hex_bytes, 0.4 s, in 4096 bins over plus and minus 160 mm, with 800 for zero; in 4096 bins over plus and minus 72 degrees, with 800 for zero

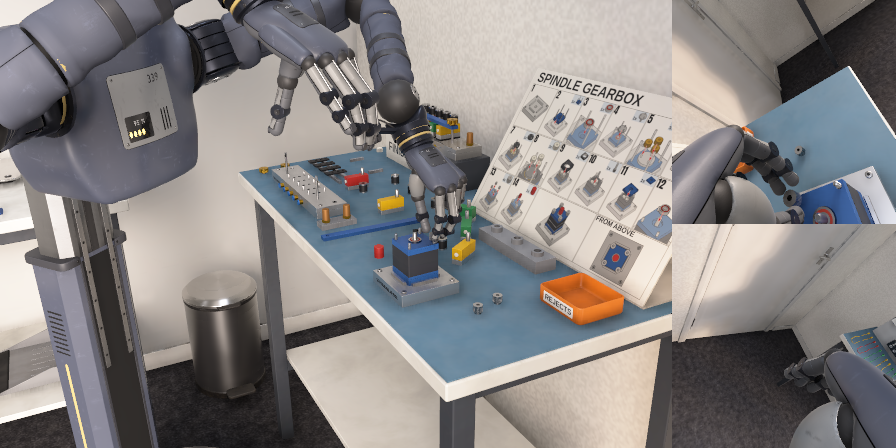R -25 191 730, 0 100 0, 87 0 -49, 96, tips 15 -12 123, 21 106 124, 4 106 125, -13 107 122, -28 104 102. L 137 461 1076, 0 100 1, -57 -1 82, 17, tips 15 -31 124, 24 -63 126, 7 -63 125, -10 -40 64, -21 -39 59. Base. Camera 575, -2 38 92, 100 5 0

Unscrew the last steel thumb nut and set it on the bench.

8008008008008008000008008008008008008008008008008008008008008008007FC7FB8027FD7FEA37D448008008008008008008008008007FF80080D800800800800800800
